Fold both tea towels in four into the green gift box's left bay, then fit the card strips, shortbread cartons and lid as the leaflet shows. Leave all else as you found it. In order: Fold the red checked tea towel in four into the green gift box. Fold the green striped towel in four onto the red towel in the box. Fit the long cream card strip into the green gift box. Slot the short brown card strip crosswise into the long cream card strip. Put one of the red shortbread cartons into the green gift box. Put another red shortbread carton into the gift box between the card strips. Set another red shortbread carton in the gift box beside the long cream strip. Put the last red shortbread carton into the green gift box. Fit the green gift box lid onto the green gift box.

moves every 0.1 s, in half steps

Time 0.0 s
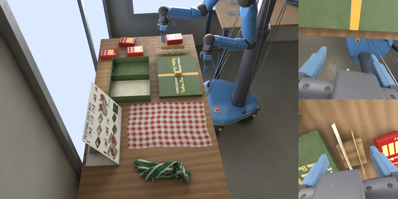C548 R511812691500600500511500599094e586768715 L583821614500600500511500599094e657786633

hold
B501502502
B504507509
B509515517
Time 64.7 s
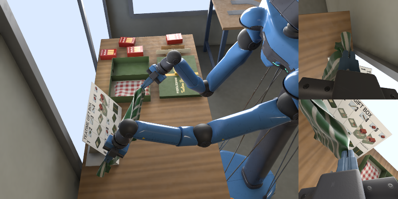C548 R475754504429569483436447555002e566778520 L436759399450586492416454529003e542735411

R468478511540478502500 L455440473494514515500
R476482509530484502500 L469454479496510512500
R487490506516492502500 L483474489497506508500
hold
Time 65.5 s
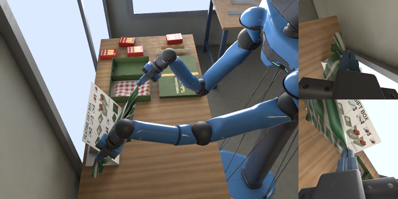C548 R471751506430571489431438538002e559774518 L430751395443582493422449536003e540727408

hold
L502498498
hold
hold
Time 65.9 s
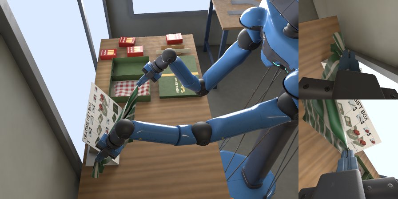C548 R471751506430571489431438538002e559774518 L430751395443582493422449536003e540727408

hold
hold
B499499499
B495493495
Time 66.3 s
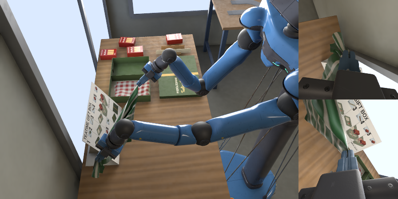C548 R471751506430571490432438538002e559774519 L430752396443582493422449536003e540727409

B488485487
R505498509500500500500 B481476480
L506490515 B475469475
B472466472
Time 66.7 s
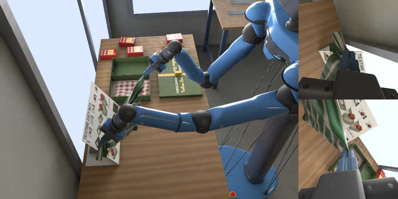C548 R481751529430571494434438542002e568774533 L433752422443582497424449541003e543727425

B472466471
B475469474
L498504490502500500500 B480475479
B486483485
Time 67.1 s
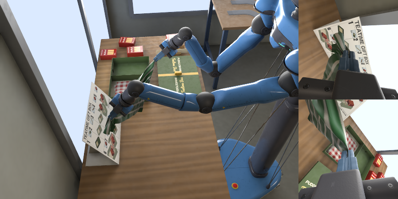C548 R495751557429571499438438547002e583774554 L439751453442582501428449546003e548727448

B494492493
hold
hold
hold
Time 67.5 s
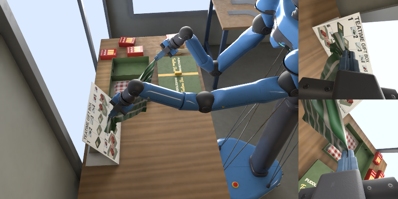C548 R495751557429571500438438547002e585774557 L439752454443582502428448547003e549727451

hold
hold
hold
hold
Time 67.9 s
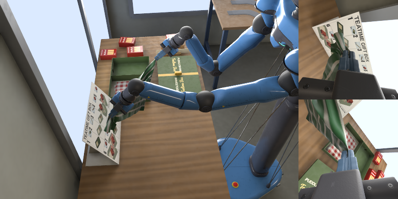C548 R496751558429571500438438548002e585774557 L439751455442582502428448547003e549727451

hold
hold
hold
hold
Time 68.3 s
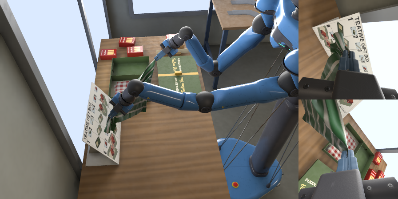C548 R495751557429571500438438547002e585774557 L439752454443582502428448547003e549727451

hold
hold
hold
hold
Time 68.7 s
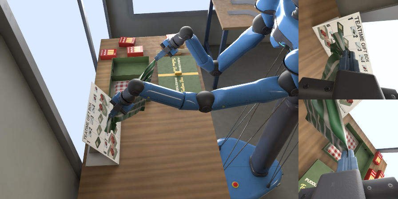C548 R495751558429571500438438548002e585774557 L439751454442582502428448547003e549727451

hold
hold
hold
hold
hold
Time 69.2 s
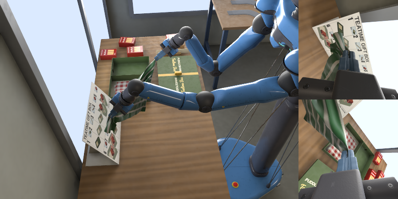C548 R495751557429571500438438548002e585774557 L439751454443582502428448547003e549727451

R504518482500500492500 L514482504502500504500
R506538462500500486500 L530466508502500510500
R508552448500500480500 L542454512502500512500
R510560440500500476500 L550446514504500514500
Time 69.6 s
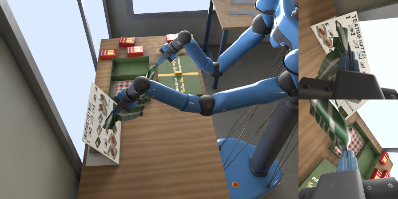C548 R496759550437577500432444548002e585774553 L445745456438578503431443546003e552736451

R510564436498500474500 L552442516506500514500
R510564436498498474500 L552442516506500514500
R510564436500498474500 L552442516504500516500
R510564436500500474500 L552442516504500516500
